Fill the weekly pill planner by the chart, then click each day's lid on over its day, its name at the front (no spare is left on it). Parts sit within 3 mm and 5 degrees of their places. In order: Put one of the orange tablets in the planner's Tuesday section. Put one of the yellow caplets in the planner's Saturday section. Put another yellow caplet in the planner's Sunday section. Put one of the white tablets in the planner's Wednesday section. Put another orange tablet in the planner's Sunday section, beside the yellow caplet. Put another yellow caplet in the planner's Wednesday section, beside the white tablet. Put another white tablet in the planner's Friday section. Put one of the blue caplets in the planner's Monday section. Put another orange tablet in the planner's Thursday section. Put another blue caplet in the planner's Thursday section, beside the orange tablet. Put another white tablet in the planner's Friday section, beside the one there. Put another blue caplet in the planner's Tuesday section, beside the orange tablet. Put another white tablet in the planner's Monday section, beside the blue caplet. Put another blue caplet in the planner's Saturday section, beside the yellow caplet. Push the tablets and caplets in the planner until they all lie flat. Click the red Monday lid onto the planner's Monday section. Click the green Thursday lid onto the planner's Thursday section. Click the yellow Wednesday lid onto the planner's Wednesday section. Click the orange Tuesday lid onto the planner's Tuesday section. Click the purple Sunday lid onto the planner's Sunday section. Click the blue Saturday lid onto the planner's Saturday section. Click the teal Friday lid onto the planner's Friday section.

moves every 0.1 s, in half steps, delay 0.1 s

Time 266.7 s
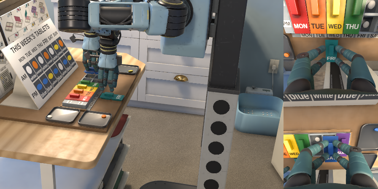C525 R455658645501600501521499598008t519488631i519512631m481512630r481488630e499599707 L474660606500600500519500598022t519519631i519481631m481481631r481519631e456575538

Rt500511496i501482492m501486494r501513494
Rt500509497i501485494m501489496r501510496
Ri501485494m501489496r501511496
Rm501489496r501511496
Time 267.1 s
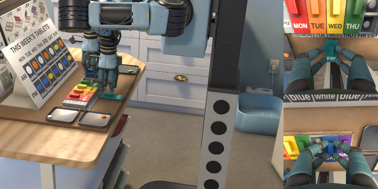C525 R454659644500600500521500598009t519487631i519512631m481512630r481488630e498600707 L474660606500600500519500598022t519519631i519481631m481481631r481519631e456576538

Ri501485493m501488495
hold
hold
R502498502 L502500502
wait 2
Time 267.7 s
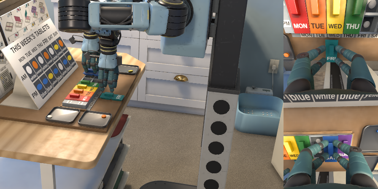C525 R454659644500600500521500598009t519487631i519512631m481512630r481488630e498600707 L474660606500600500519500598022t519519631i519481631m481481631r481519631e456576538

hold
R502500500
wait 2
R502506498 L504510501
R502510498498500500500 L504522501
